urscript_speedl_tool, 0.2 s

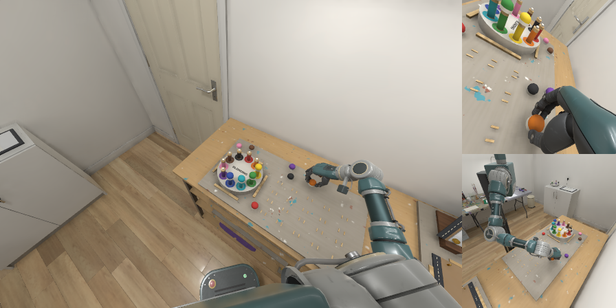R 383 654 356, 0 100 0, -65 0 76, 22, tips 15 28 124, 24 65 125, 6 66 125, -10 40 60, -21 40 54. Base. Camera 716, 0 78 63, 100 0 0

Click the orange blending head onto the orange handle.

speedl(in_tool([0.115, 0.218, -0.093, 0.00, 0.00, 0.00]), a=5)
rq_move(235)
set_thumb([-0.002, -0.023, 0.013])
set_index([0.001, 0.014, 0.006])
set_middle([0.003, 0.016, 0.008])
set_ring([0.000, 0.000, -0.009])
set_little([-0.002, 0.000, -0.007])
set_base([0.000, 0.000, 0.00])
